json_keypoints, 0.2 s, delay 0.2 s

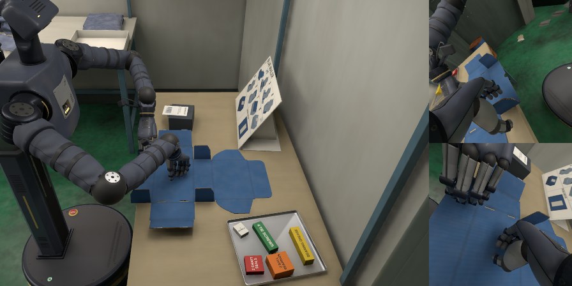R 491 -57 796, -6 -21 -98, 31 92 -22, 14, tips 16 28 124, 21 56 123, 4 58 123, -12 62 122, -28 65 109. L 366 53 837, 0 0 -100, -3 100 0, 63, tips 15 -8 124, 21 -85 125, 4 -85 125, -12 -86 122, -28 -88 109. Base. Camera 573 -1066 1780, 6 78 -63, 100 -4 4
{"right": {"points": [498.1, -31.9, 913.4, 485.3, -72.8, 800.0, 495.9, -41.4, 792.6], "thumb": [15.6, 27.9, 124.0], "index": [20.6, 55.7, 122.7], "middle": [4.3, 58.1, 123.1], "ring": [-12.3, 62.3, 121.8], "little": [-27.9, 65.3, 109.1]}, "left": {"points": [366.7, 53.6, 957.1, 364.9, 94.5, 837.0, 367.7, 11.8, 837.3], "thumb": [15.4, -7.7, 124.3], "index": [20.8, -85.5, 125.1], "middle": [4.1, -85.3, 125.3], "ring": [-12.3, -85.9, 121.5], "little": [-27.6, -88.1, 109.1]}, "base": [0.0, 0.0, 0.000]}

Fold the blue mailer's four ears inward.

{"right": {"points": [496.5, -38.3, 897.6, 483.2, -78.4, 784.4, 491.6, -53.3, 777.8], "thumb": [15.3, 31.2, 124.9], "index": [20.6, 63.0, 125.5], "middle": [4.4, 62.7, 125.8], "ring": [-12.4, 62.5, 122.1], "little": [-27.7, 65.4, 109.1]}, "left": {"points": [368.5, 52.5, 957.2, 366.5, 93.5, 837.1, 369.3, 10.9, 837.3], "thumb": [15.1, -7.0, 124.3], "index": [20.8, -85.6, 125.0], "middle": [4.0, -84.5, 125.2], "ring": [-12.4, -85.7, 121.5], "little": [-27.6, -87.7, 109.3]}}
